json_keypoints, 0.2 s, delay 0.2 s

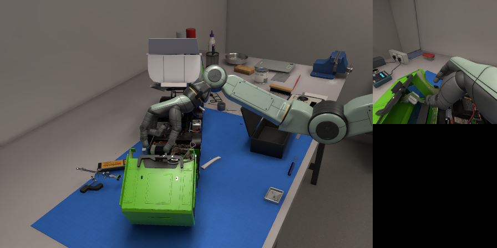R 834 -340 199, 38 50 -78, 88 -45 14, 26, tips 20 25 149, 20 88 150, 8 52 90, -14 48 80. Camera 939 462 720, -21 -84 -49, -97 25 -2
{"arm": {"points": [788.4, -400.0, 292.4, 813.1, -329.2, 195.9, 854.0, -349.8, 202.3], "thumb": [19.9, 24.6, 148.9], "index": [19.7, 87.6, 149.8], "middle": [8.3, 52.0, 89.7], "ring": [-13.5, 48.2, 79.6]}}

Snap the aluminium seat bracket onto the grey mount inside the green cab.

{"arm": {"points": [789.6, -381.9, 271.4, 822.0, -312.4, 177.2, 854.5, -330.4, 182.6], "thumb": [19.9, 29.6, 148.4], "index": [20.2, 84.1, 149.3], "middle": [8.3, 52.1, 88.8], "ring": [-13.6, 48.2, 79.8]}}
